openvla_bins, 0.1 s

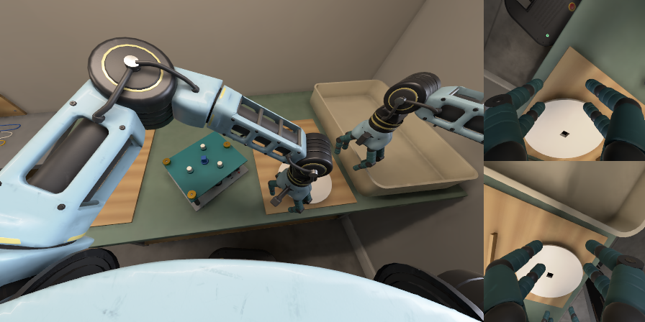R 349 -15 514, 1 56 83, 51 71 -48, 56, tips 19 -36 131, 19 36 131, -19 35 131, -19 -36 131. L 135 110 499, -1 55 84, -68 -62 39, 55, tips 19 35 131, 19 -36 131, -19 -36 131, -19 36 131. Base. Camera 1351, 0 -55 -84

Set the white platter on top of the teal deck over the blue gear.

122 125 143 127 122 118 127 128 128 128 128 128 128 128 128 128 128 128 128 128 128 128 128 128 128 126 128 128 128 128 128 128 128 128 128 128 128 128 128 128 128
